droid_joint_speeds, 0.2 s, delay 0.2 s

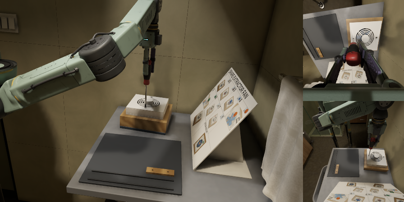R joints 28 114 -71 81 -68 110 -90, 715 157 266, 0 0 -100, 48 88 0, 31. Torso joints 579. Base. Camera 496 -749 522, 24 89 -39, 97 -23 7

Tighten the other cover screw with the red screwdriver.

[0.04, 0.13, -0.14, 0.00, 0.14, -0.13, 2.00, 0.84, 0.001, 0.000, 0.000, 0.00]
